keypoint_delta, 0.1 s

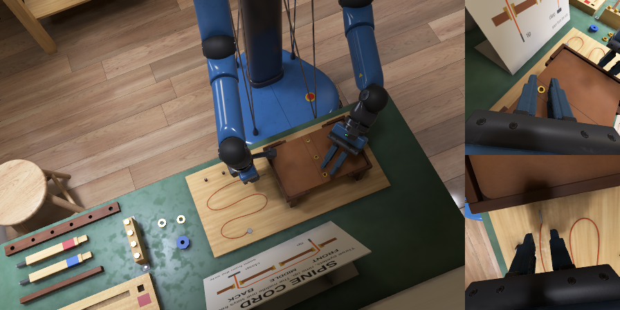R -78 1312 466, 16 99 6, 36 0 -93, 26. L 147 1222 446, -51 58 -64, -78 -1 62, 20. Base. Camera 1375, -10 92 37, 99 10 0

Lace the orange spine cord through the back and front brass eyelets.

R512509504487502494486503494 L500500500 B500500500
